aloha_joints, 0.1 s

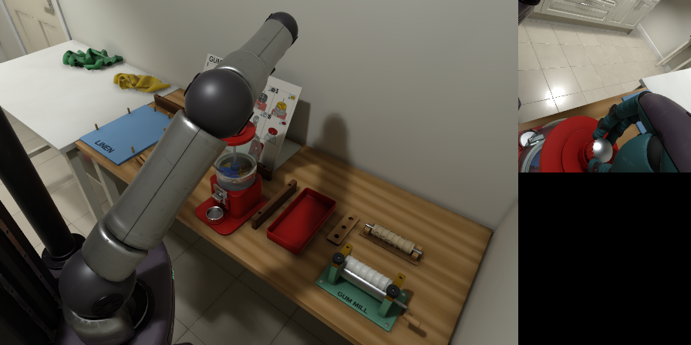R joints -23 44 48 60 4 98 -104, 334 411 327, 0 -2 -100, -98 20 0, 20, tips 15 29 124, 24 63 125, 6 65 125, -10 43 56, -22 42 51. Torso joints 686. Base. Camera 264 -356 823, 13 73 -67, 98 -18 0
[-0.395, 0.772, 0.832, 1.047, 0.075, 1.711, -1.820, 0.21, 0.015, 0.029, 0.124, 0.024, 0.063, 0.125, 0.006, 0.065, 0.125, -0.010, 0.043, 0.056, -0.022, 0.042, 0.051, 0.686, 0.000, 0.000, 0.000]

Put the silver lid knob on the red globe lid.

[-0.377, 0.756, 0.828, 1.072, 0.094, 1.676, -1.786, 0.06, 0.017, 0.042, 0.120, 0.023, 0.055, 0.122, 0.006, 0.059, 0.123, -0.010, 0.043, 0.056, -0.021, 0.041, 0.051, 0.686, 0.000, 0.000, 0.000]
